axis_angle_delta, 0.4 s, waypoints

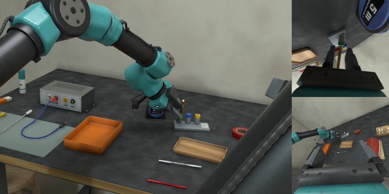R 541 -290 1104, 82 55 -18, 46 -81 -37, 94. L 855 72 868, 53 -47 -71, 84 19 51, 30. Camera -166 -311 1343, 83 41 -37, 46 -89 7

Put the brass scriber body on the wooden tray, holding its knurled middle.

left position: 0.1 0.1 0.1; gripper: 0.0
